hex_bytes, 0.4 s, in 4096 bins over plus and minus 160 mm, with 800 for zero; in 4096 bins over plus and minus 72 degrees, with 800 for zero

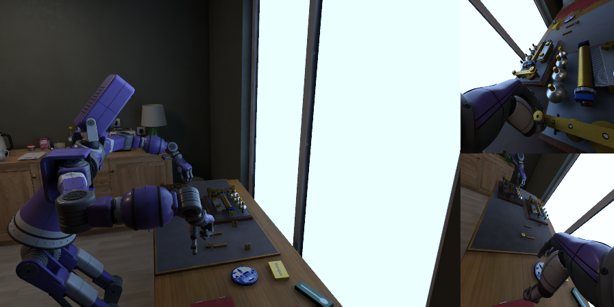R -99 542 844, 0 100 0, 30 0 95, 47, tips 15 4 124, 15 89 126, 7 43 74, -10 40 66. L -283 650 1715, 2 100 4, -89 0 46, 18, tips 16 -30 124, 24 -62 125, 6 -63 125, -10 -43 56. Base. Camera 748, 0 27 96, 100 0 0

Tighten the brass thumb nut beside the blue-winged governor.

8008008008008008008208008008008008008008008008008008008008078048068038007B1C3181E88A82080F7AD80F8047AF812800800800800800800
